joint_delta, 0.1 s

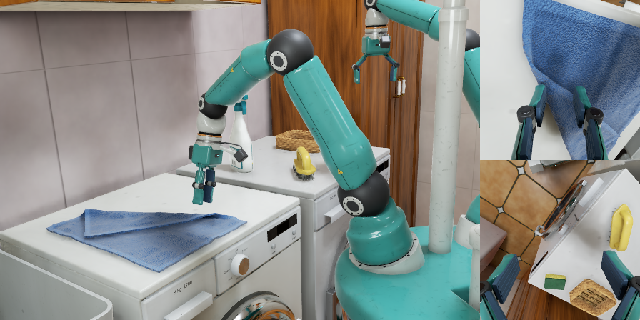R joints -33 35 45 -18 111 40, 475 -59 299, 0 0 -100, 21 98 0, 96. L joints 35 3 109 -35 60 31, 306 509 69, -12 20 -97, -73 64 22, 34. Torso joints 449. Camera -825 674 469, 94 -22 -26, -24 -97 -5

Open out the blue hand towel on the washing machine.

R500500499500500500500 L569535424520484492500
